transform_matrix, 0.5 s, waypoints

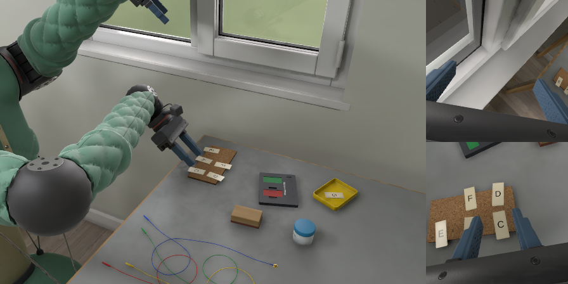R 555 337 55, 70 12 -71, 17 -98 0, 42. L 251 645 326, 53 39 -75, 61 -79 2, 110. Camera 1036 -397 691, -41 72 -56, 87 50 1
right matrix: 0.696 0.174 0.697 0.555 0.124 -0.985 0.122 0.337 0.708 0.002 -0.706 0.055; gripper: 0.042
left matrix: 0.584 0.612 0.533 0.251 0.472 -0.790 0.391 0.645 0.661 0.023 -0.750 0.326; gripper: 0.110

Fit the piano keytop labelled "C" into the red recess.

right matrix: 0.697 0.169 0.696 0.554 0.122 -0.986 0.117 0.336 0.706 0.003 -0.708 0.045
left matrix: 0.583 0.612 0.534 0.251 0.471 -0.790 0.392 0.645 0.662 0.023 -0.749 0.326
